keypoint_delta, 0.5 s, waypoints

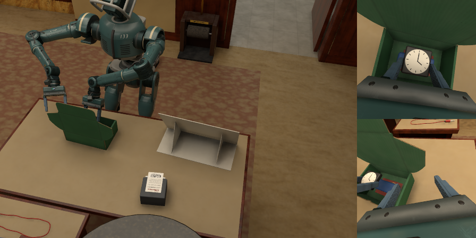R -644 1299 1328, 13 64 -76, -98 -3 -20, 90. L -450 1342 1300, -14 87 -48, -96 0 29, 67. Base. Camera 1470, 2 72 70, 100 -2 0

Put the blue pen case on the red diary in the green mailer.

R476499488484482473480491503 L494507503506500497494500501 B500500500
